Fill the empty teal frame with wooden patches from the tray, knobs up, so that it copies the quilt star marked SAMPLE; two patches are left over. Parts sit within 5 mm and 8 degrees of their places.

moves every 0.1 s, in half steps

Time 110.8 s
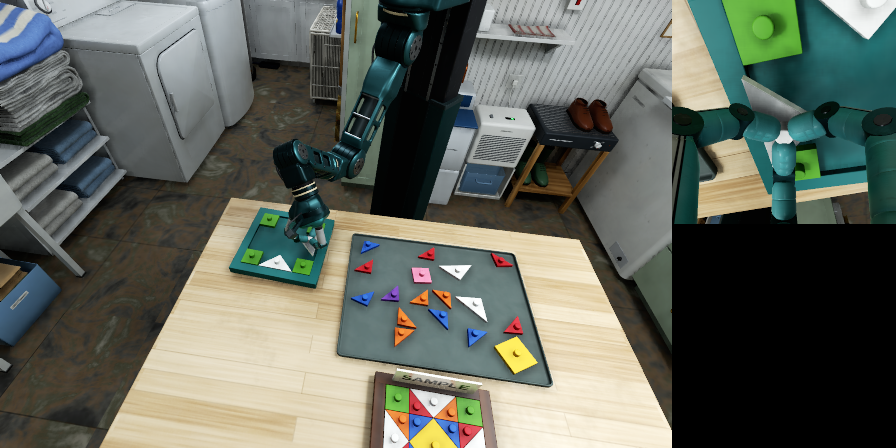C547 R488671396500600500441500580009t500488636i511506636m489507636e513647454

R502514499
R502518499
R500516500
R500514500
R500510500
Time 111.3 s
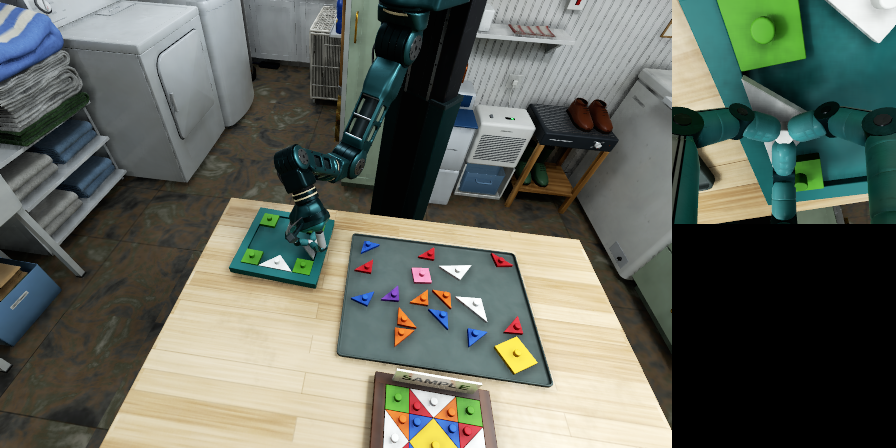C547 R488675395500600500440500580009t500488636i511506636m489507636e514648455

R502508499
R503508501
R503508501
R502506499
hold
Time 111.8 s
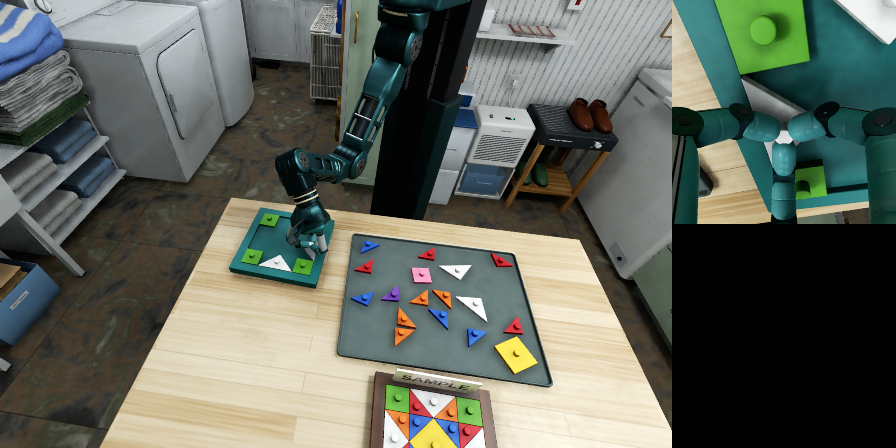C547 R489677395500600499440500580009t500488636i511506636m489507636e514649456

hold
R500500500t500509494i486492488m514492488
Rt500503498i495497497m505497497
R500498500t500499500i501500500m499500500
Rt500498500
R500498500t500498500i502501500m498501500
R500498500t500498500i502501500m498501500
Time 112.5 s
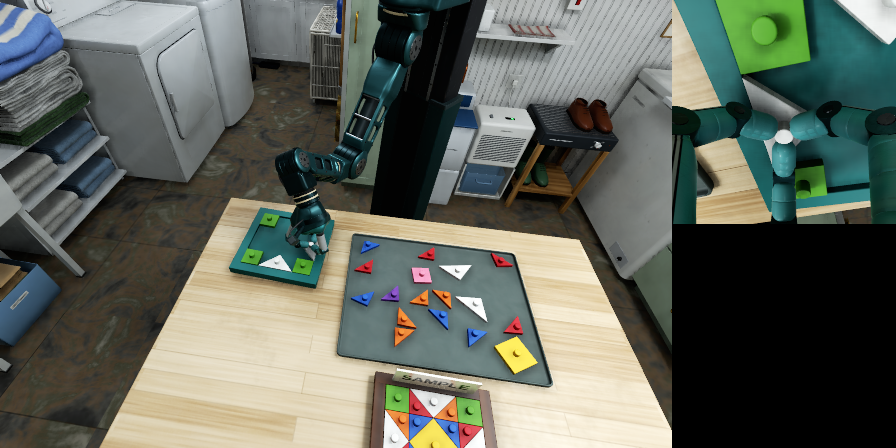C547 R489677395500600500440500580013t500485636i513507636m487507636e514649456

Rt500495500i505503500m495503500
Rt500495500
hold
hold
R502478499
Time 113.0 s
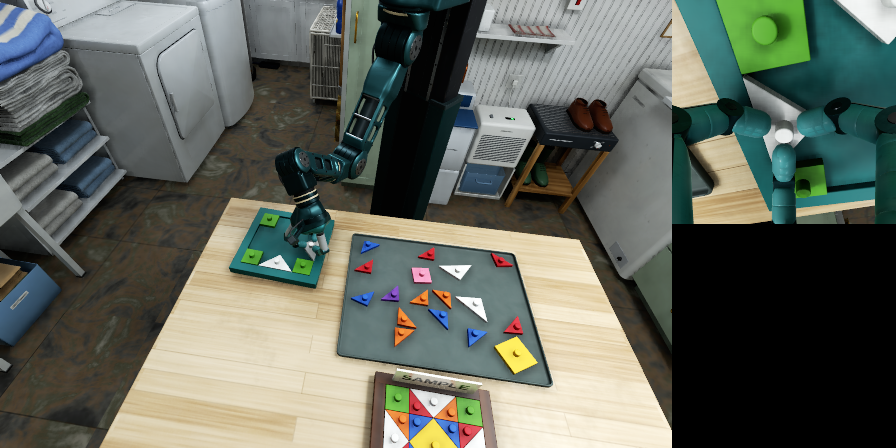C547 R489676395500600500441500580023t500480636i517510636m482510636e514649456

R506456493500498500500
R527444470500494500500
R551450449502492499500
R573464432500490500500
R581480427500488500500
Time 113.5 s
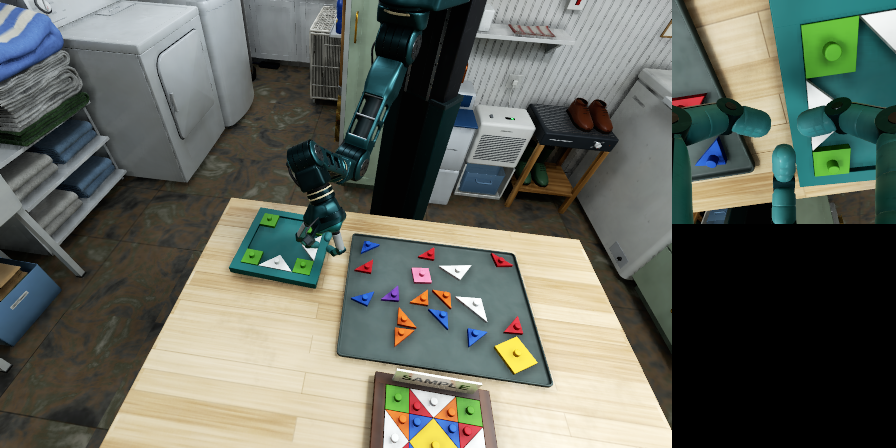C547 R500665384500600500436500576024t500480636i517510636m482510636e515644447

R589494430500486500500
R591498436500486500500
R594500439500488500500
R596500442500488500500
R601500449498488501500
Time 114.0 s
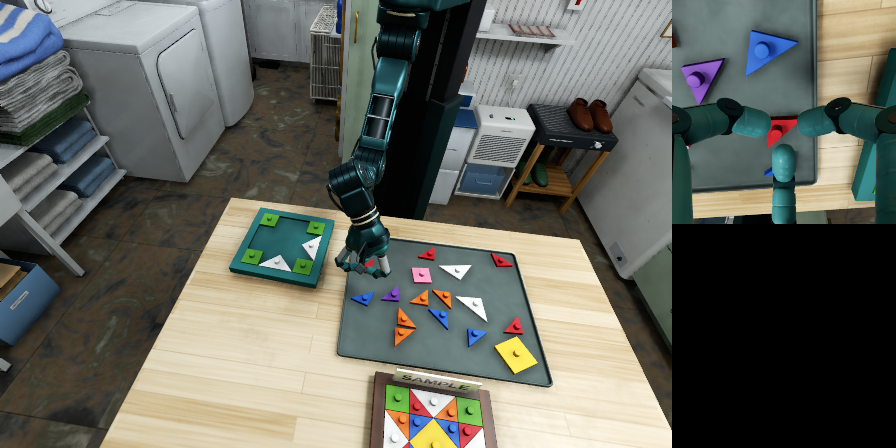C547 R524664368499600501427499569024t500480636i517510636m482510636e526639436

R603500455497488499500
R604500459497488499500
R606500462499488498500
R608500468500490500500
R609500472500490500500
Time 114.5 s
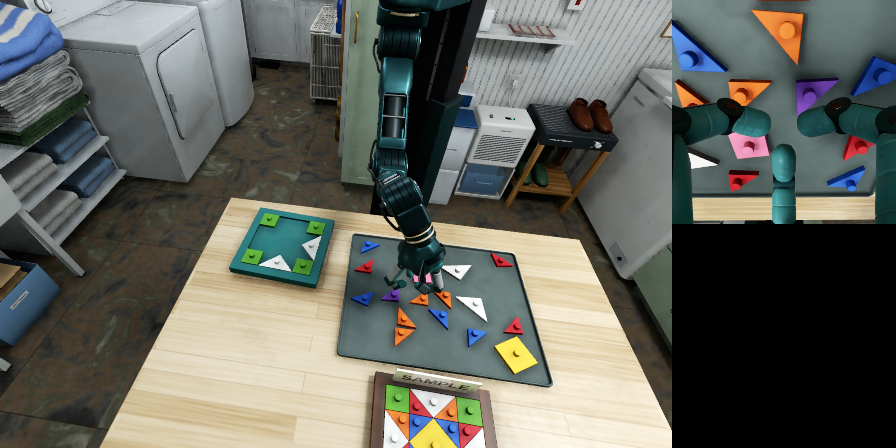C547 R551665358499600501421499561024t500480636i517510636m482510636e539634429

R609500478498488501500
R610500484497488499500
R611502488497490499500
R610506493499490498500
R606518497500490500500
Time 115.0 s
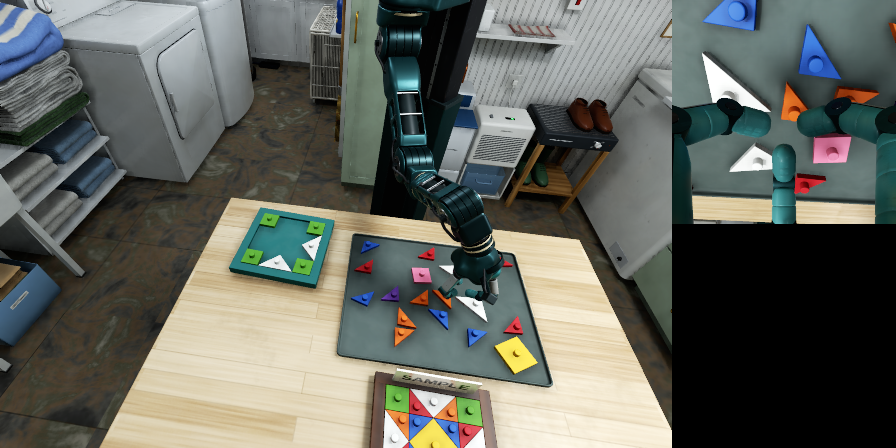C547 R577665355499600500416499554024t500480636i517510636m482510636e554629426

R594528501500490500500
R565536503
R535534502
R511524502499498498500
hold
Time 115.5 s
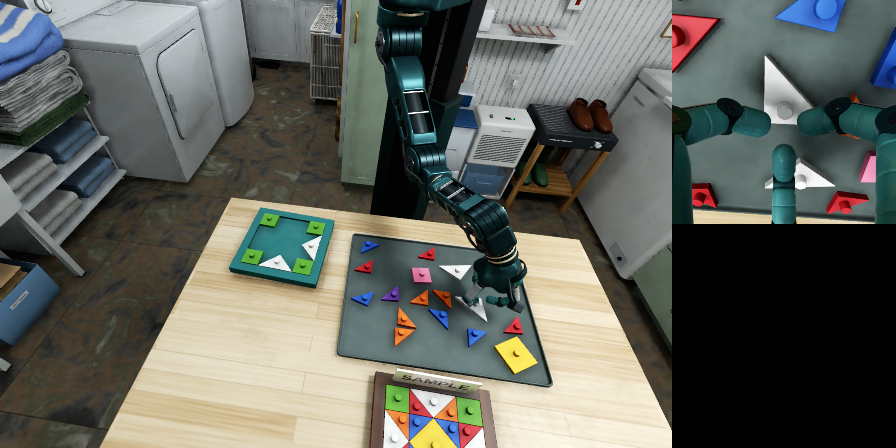C547 R591673355499600500413499549024t500480636i517510636m482510636e561628427

hold
hold
R499512498
R499524498498502501500
R499530498
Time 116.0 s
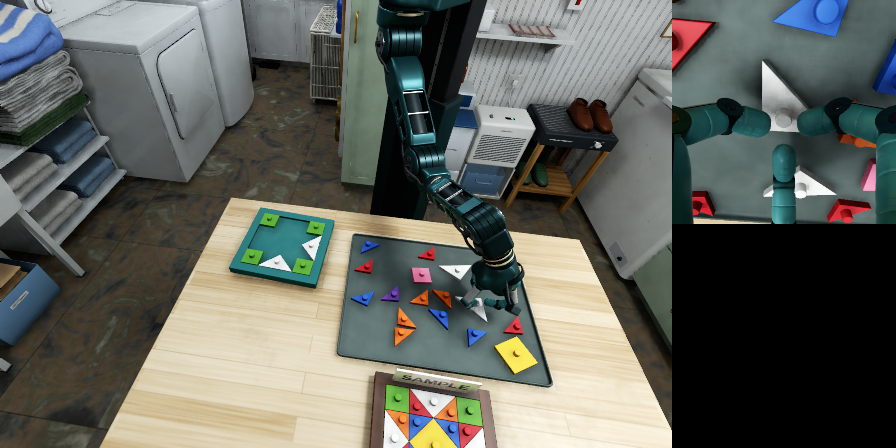C547 R591676355499600500413500550024t500480636i517510636m482510636e561629427

R500528500
R500522500
R500516500
hold
hold
